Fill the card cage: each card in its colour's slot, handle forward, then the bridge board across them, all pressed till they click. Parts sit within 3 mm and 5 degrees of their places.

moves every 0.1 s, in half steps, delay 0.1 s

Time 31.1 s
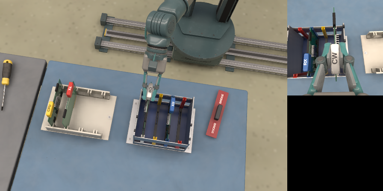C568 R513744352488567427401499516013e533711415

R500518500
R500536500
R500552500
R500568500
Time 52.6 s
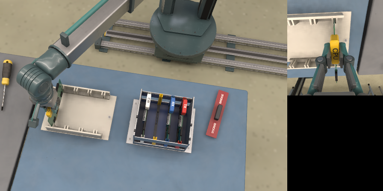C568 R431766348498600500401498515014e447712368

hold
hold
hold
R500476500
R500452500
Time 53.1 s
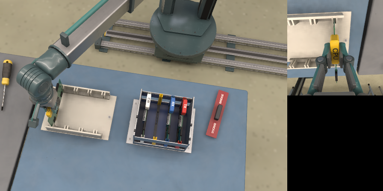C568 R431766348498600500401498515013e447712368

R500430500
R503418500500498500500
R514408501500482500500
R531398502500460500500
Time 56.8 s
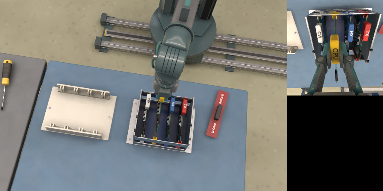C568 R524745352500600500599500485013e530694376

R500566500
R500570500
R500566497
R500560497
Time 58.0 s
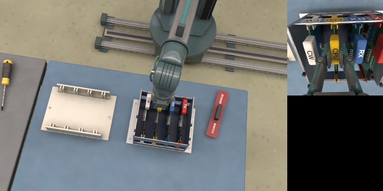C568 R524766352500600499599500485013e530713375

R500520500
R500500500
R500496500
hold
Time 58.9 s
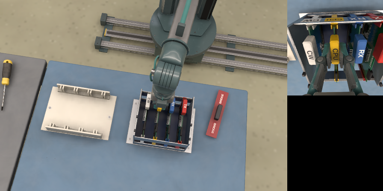C568 R524766352500600499599500485017e531712376

hold
hold
hold
R500476500
R501452499
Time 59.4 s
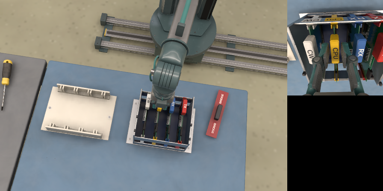C568 R524765352501600499599499485023e530712376

R511428501499496501500
R528424502497486503525
R555438502491456505500
R578454503485428511500
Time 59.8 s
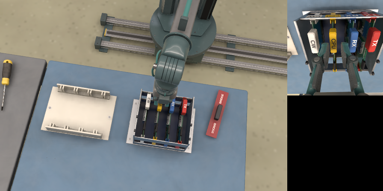C568 R525755352500600499599500488023e532703376

R591472502479406516500
R591484502478398520500
R588492502479396524500
R585496502483396529500
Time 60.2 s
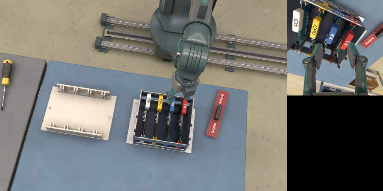C568 R539749352495599487593509535048e547698383

R585496502484396533500
R586498503485396537500
R586504503485398540500
R585512502486400545500
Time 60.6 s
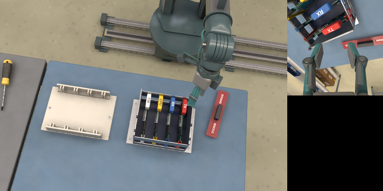C568 R554748352490596473553529580048e563700392

R582524502489402548500
R576534501490402552500
R569546502491404556500
R561556502492406560500
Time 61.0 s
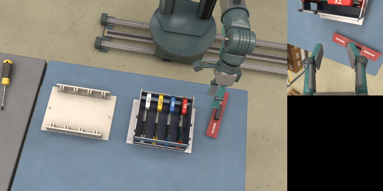C568 R568752353484589458491541591048e578706401

R550566501494410562500
R540574499496412565500
R530584500496416568500
R523590501496422568500
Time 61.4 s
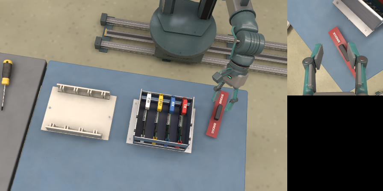C568 R577762353480581445433529568048e588719409

R514586501497442554500
R508576500499462535500
R504550499
hold
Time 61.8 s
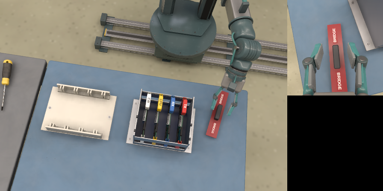C568 R580777353476572435407503537048e592736415

hold
R500500503500500500500
hold
R500500500
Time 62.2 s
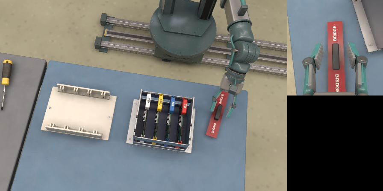C568 R581780353476572435406500534048e592739415

R500510500
R499528499
R500540500
R500542500
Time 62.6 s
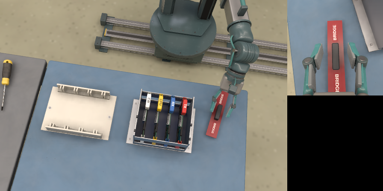C568 R580782353476572435406500534048e592740415

R500532500
hold
hold
hold
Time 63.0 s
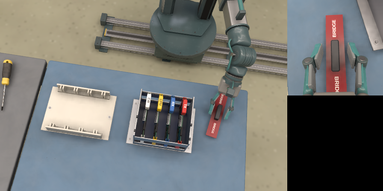C568 R580787353476572435406500534048e592745415

hold
R500500500500500500460
R500500500500500500460
R500500500500500500460
R500500500500500500460
R500500500500500500463
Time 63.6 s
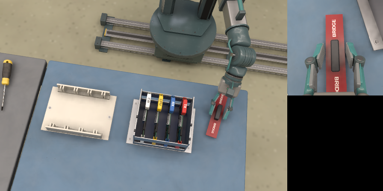C568 R580788353476572435406500534036e592745415

hold
hold
hold
hold
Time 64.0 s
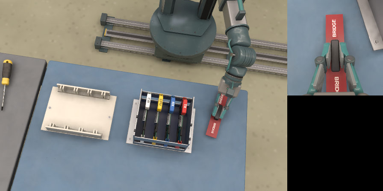C568 R580788353476572435406500534015e592745415

hold
R500476500
R500448500
R496412498
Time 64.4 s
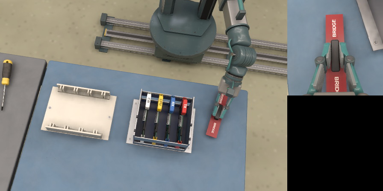C568 R580786353476572435406500534015e592744415

R490390498500502500500
R479380492500514500500
R467380487500532500500
R447388480500554500500
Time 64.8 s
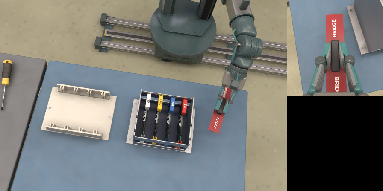C568 R578768352474572436408500538015e591730414

R428402473500570503500
R407426465500580503500
R393450459500586503500
R384472454499586501500
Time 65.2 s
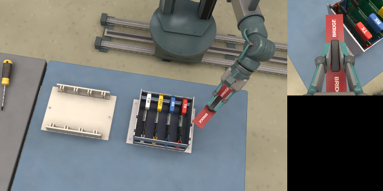C568 R566752347451572451430500571015e592715402

R379488452499586501500
R378498454500586500500
R379504455500586500500
R381508457501582501500
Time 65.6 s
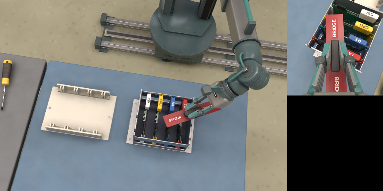C568 R545750340433572481473500596015e584712378

R386512457501572501500
R408522464501552501500
R436528474500530500500
R467524487
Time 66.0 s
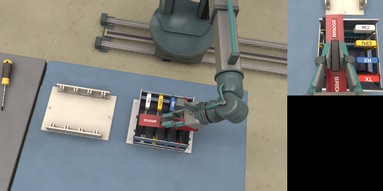C568 R527752333431572509512500599015e569713354

hold
hold
hold
hold
hold
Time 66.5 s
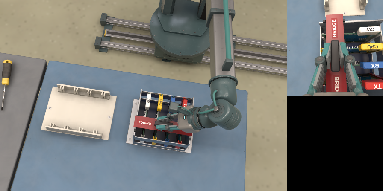C568 R524755332431572511515500599015e565716350

R501506499
R501514499
R501520499
R501520499
R501520499
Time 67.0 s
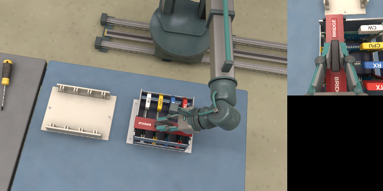C568 R524757331431572511515500599015e565718350

R500520500
R500524500
R500526500
R500530500500500500500
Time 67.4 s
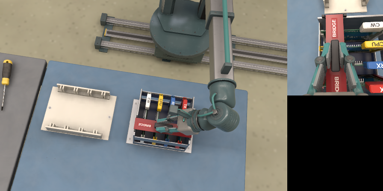C568 R524760331431572511515500599015e565721350

R500536500
R500536500
R500532500
R500516500
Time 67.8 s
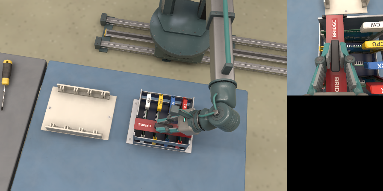C568 R524760331429570510515501599015e566722350

R500500500
R500496500
hold
hold
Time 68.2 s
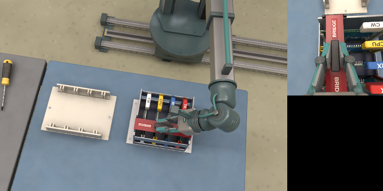C568 R524760331430571511515500599015e566722350

R500496500500500497515
hold
hold
hold
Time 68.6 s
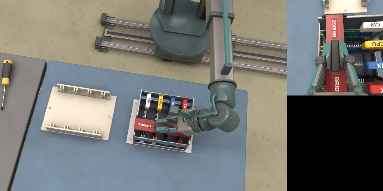C568 R524760331431571511515500599017e566721350

hold
hold
R500496500500500500530
R500478500
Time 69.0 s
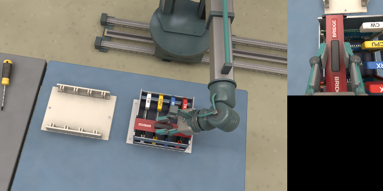C568 R524759331431572511515500599032e566721350

R503454500
R517426498
R536408495
R554404492
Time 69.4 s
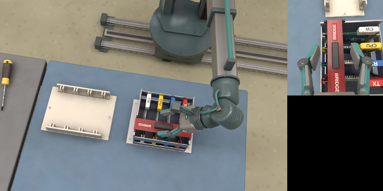C568 R526751331431572511515500599060e566715350

R566408489
R561424491
R551444491
R531468496
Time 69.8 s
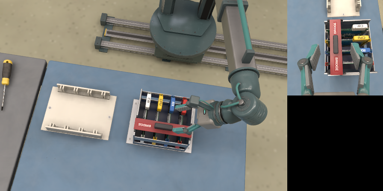C568 R536736329431572511515500599060e575701348

hold
R504496499
hold
hold
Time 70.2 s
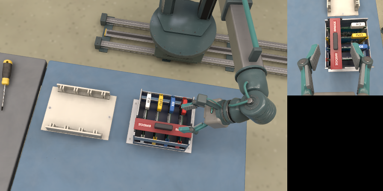C568 R539733329431572511515500599060e579697348

hold
hold
hold
hold
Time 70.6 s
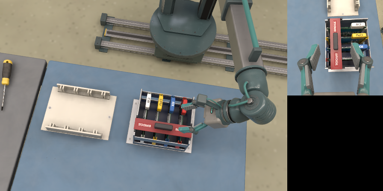C568 R539733329431572511515500599060e579697347

hold
hold
hold
hold
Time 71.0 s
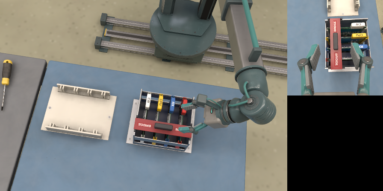C568 R539733329431572511515500599060e579697347

done
